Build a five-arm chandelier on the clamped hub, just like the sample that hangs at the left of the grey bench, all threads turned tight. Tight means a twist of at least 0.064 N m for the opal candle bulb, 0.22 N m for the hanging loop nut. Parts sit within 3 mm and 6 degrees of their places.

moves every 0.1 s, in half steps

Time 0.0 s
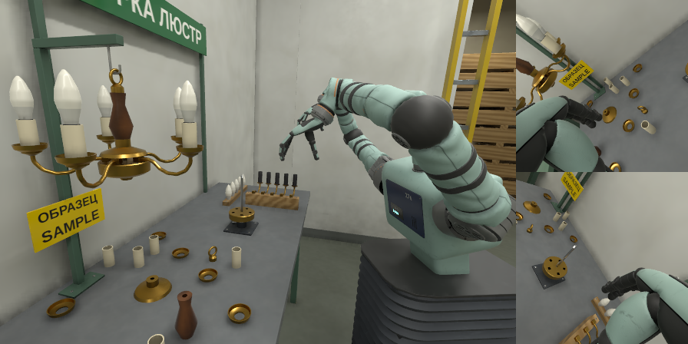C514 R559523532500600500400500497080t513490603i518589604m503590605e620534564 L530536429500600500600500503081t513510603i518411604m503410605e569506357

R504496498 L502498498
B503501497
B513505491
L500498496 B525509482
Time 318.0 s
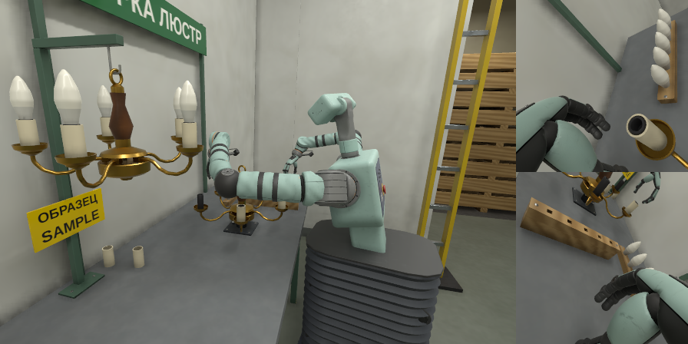C514 R553597620500600500416500446046t513510605i520568605m505568606e634538601 L451580525501600501556500417043t512488605i520433606m505433605e478559436

L439524418500494500500
L439526420500492500500
L441530420498492500500
L443530417498494502500
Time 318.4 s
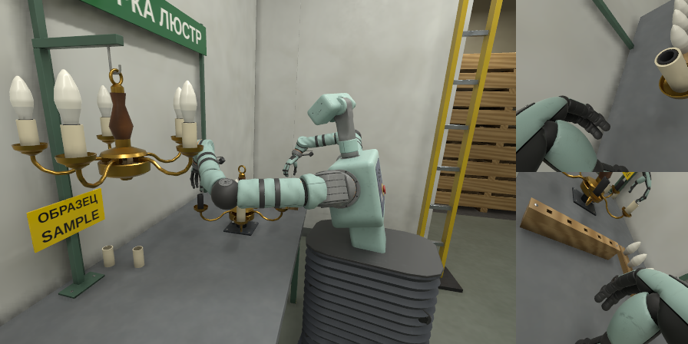C514 R553597619500600500416500446046t513510605i520568605m505568606e634538601 L437586508501600501560500420043t512488605i520433606m505433605e478563424

L445532415500494502500
L447532417500494500500
L449534415500494500500
L451532413500494500500
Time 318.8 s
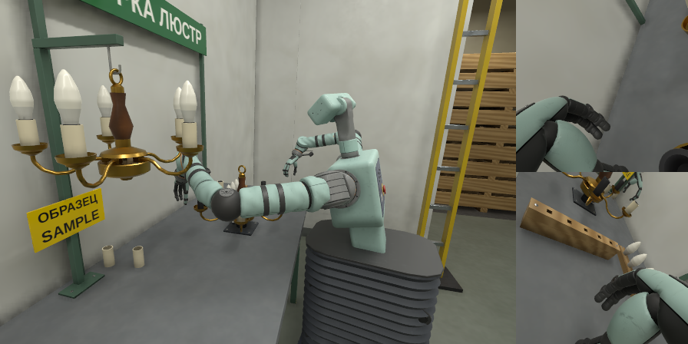C514 R553597619500600500416500446046t513510605i520568605m505568606e634538601 L425594489501600501563500423043t512488605i520433606m505433605e480567413

L454530410498492500500
L456528410498492502500
L460526408500494502500
L466524403500494500500
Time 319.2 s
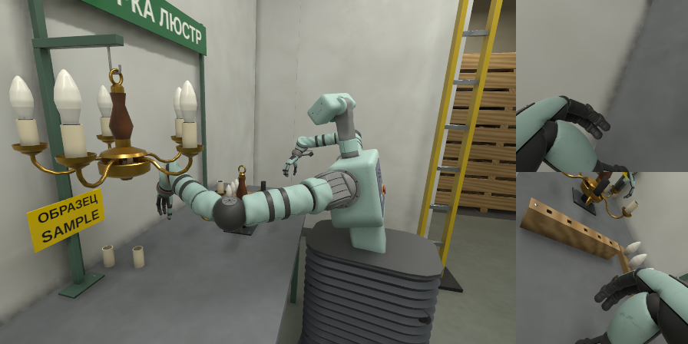C514 R553597619500600500416500446046t513510605i520568605m505568606e634538601 L415601470500600501567500426043t512488605i520433606m505433605e483570403

L470520403498494500500
L473516400498494500500
L477508400500492500500
L484502403500492500500
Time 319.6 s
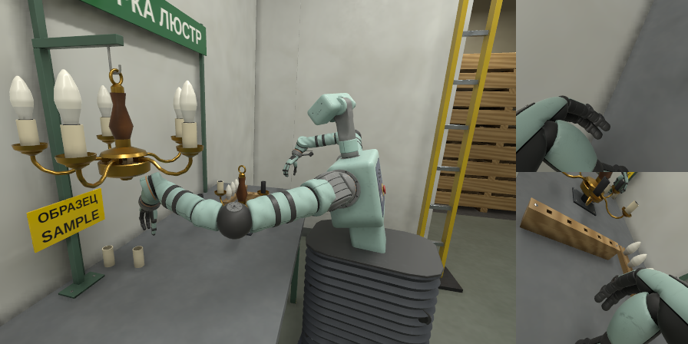C514 R553597619500600500416500446046t513510605i520568605m505568606e634538601 L408605448501600500571500429043t512488605i520433606m505433605e487570395

L489498415498494500500
L493494430498496502500
L497492452
L499494472
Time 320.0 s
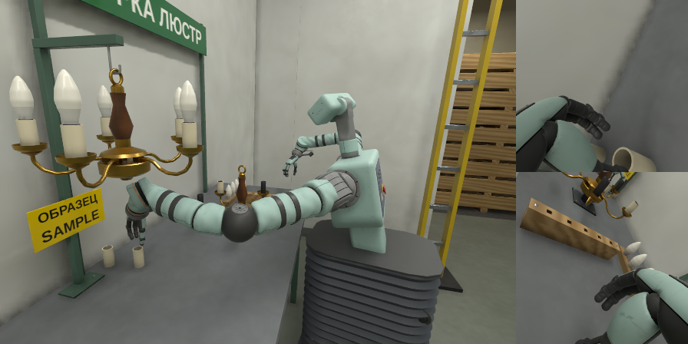C514 R553597619500600500416500446046t513510605i520568605m505568606e634538601 L406604433500600500573500432043t512488605i520433606m505433605e490569390

L501494488
L502496496500498500500
hold
hold
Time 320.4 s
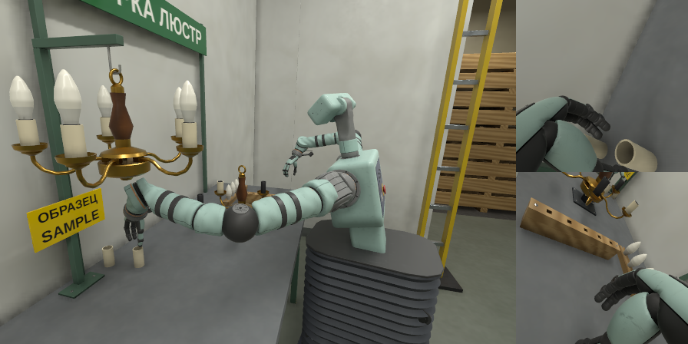C514 R553597619500600500416500446046t513510605i520568605m505568606e634538601 L406604431500600500574500432043t512488605i520433606m505433605e490569389

hold
hold
L504496502
hold
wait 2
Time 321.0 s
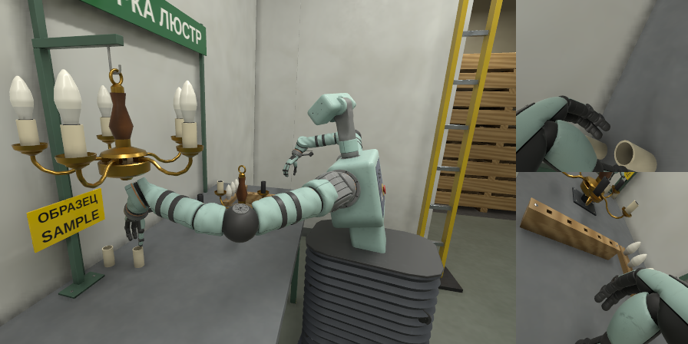C514 R553597619500600500416500446046t513510605i520568605m505568606e634538601 L406604431500600500574500432043t512488605i520433606m505433605e490569389

L502510500
L502526500
L502538500
L502544500
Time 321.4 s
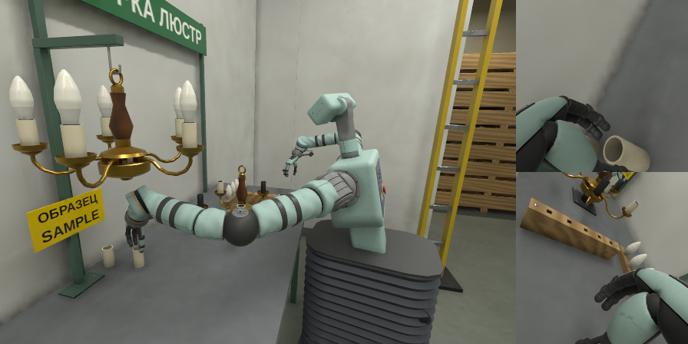C514 R553597619500600500416500446046t513510605i520568605m505568606e634538601 L406611431500600500574500432043t512488605i520433606m505433605e490572389

L504534500
L504520498
L502506500
L502500500
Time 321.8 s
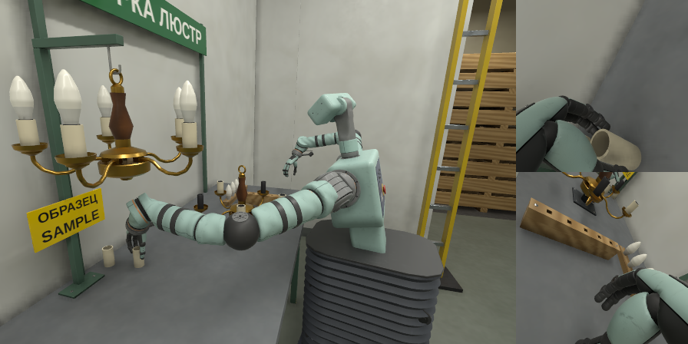C514 R553597619500600500416500446046t513510605i520568605m505568606e634538601 L406615431500600500574500432043t512488605i520433606m505433605e491574389

hold
Lt500497500i500503500m500503500
Lt500491500i500509500m500508500
Lt500497500i500504500m500504500
Lt501494499i499503499m500502499
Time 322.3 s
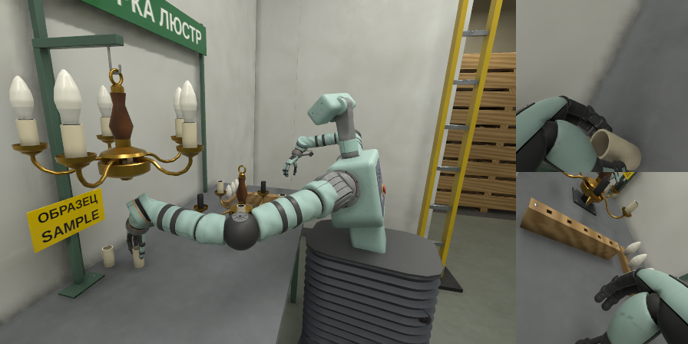C514 R553597619500600500416500446046t513510605i520568605m505568606e634538601 L406615431500600500574500432032t513483604i520438605m505438605e491574389

Lt500499500i500503500m500502500
Lt500496500i500506500m500505500
Lt500497500i500505500
Lt500496500m500504500
Lt500497499m500500499
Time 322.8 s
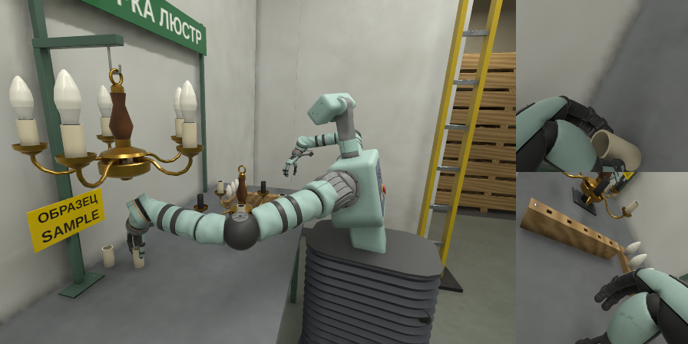C514 R553597619500600500416500446046t513510605i520568605m505568606e634538601 L406615431500600500574500432026t513481605i520443606m505442605e491574389

Lt501493499i499504499m500502499
Lt501489497i499506498m500504498
Lt501490498m500504499
Lt501489498i499506499m500505499
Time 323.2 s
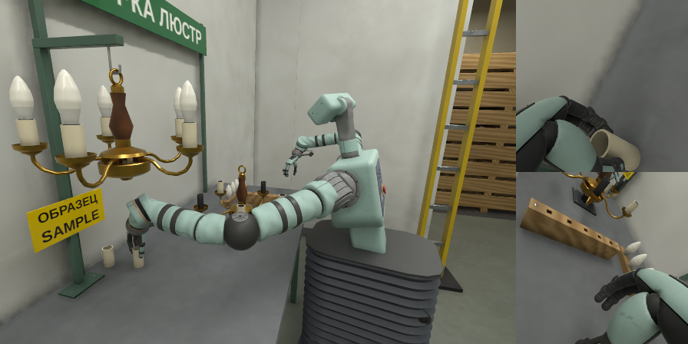C514 R553597619500600500416500446046t513510605i520568605m505568606e634538601 L406615431500600500574500432024t513479604i520443605m505442605e491574389

L502492500t501490498
L502486500
L502478498
L502472498
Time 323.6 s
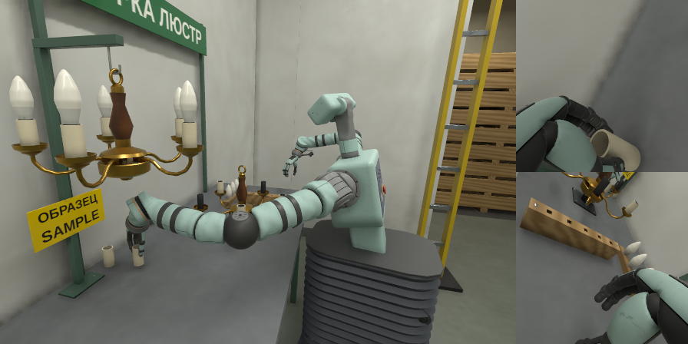C514 R553597619500600500416500446046t513510605i520568605m505568606e634538601 L406613431500600500574500432024t513479604i520443606m505442605e490573389

L504474500
L504480500
L502488500
hold
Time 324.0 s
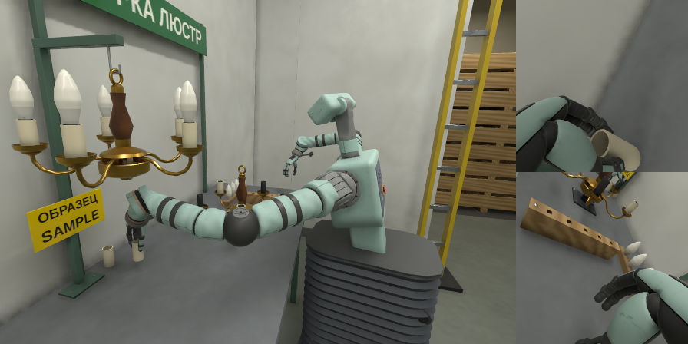C514 R553597619500600500416500446046t513510605i520568605m505568606e634538601 L406609432500600500574500432024t513479604i520443606m505442605e490572389

L502496498
L502496498
L502496502
L507498511
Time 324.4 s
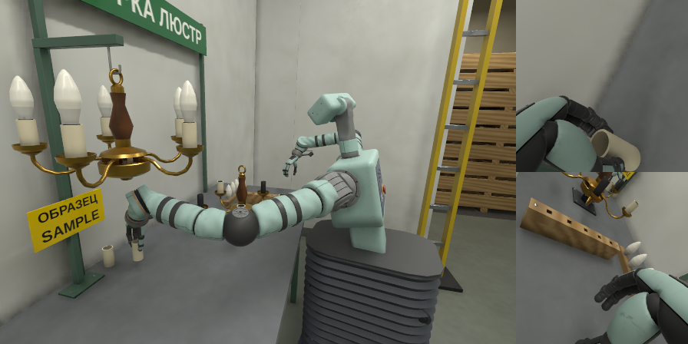C514 R553597619500600500416500446046t513510605i520568605m505568606e634538601 L406609432500600500574500432024t513479604i520443606m505442605e490572389

L511498527
L518496552
L524492576
L530486589
